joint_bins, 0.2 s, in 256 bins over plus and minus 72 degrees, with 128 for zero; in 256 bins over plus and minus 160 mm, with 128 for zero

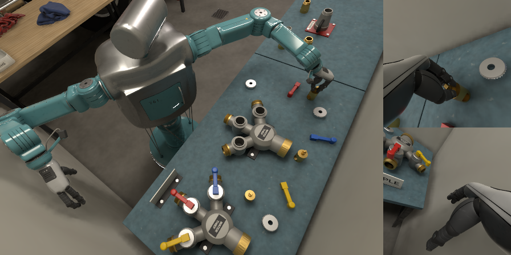R joints 111 99 -68 129 -90 83 -149, 403 -411 241, 0 0 -100, 100 0 0, 96, tips 15 -12 123, 21 106 124, 4 106 125. L joints -37 85 45 92 52 -71 70, 442 665 71, 0 0 -100, -44 -90 0, 5, tips 14 -33 124, 25 -52 126, 7 -55 125. Torso joints 209. Base. Camera 767 -75 878, -49 14 -86, 47 88 -12

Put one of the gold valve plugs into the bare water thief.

128 128 128 128 128 128 128 255 128 128 128 128 128 128 128 128 128 133 125 135 133 129 120 118 0 129 127 128 127 129 128 128 128 128 128 128 128 128
